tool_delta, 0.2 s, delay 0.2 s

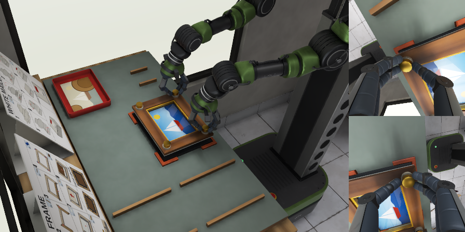R 46 926 1060, 13 99 6, 91 -14 39, 22, tips 0 -20 145, 12 19 146, -12 19 146. L 154 925 871, 14 99 0, -99 14 0, 18, tips 0 18 146, 12 -17 147, -12 -18 147. Base. Camera 1886, 3 71 70, 100 -5 0

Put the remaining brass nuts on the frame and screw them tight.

R501501500499488583493t500505499i500495499m500496499 L499498501500512582482t500489495i500508497m500508497 B500500500
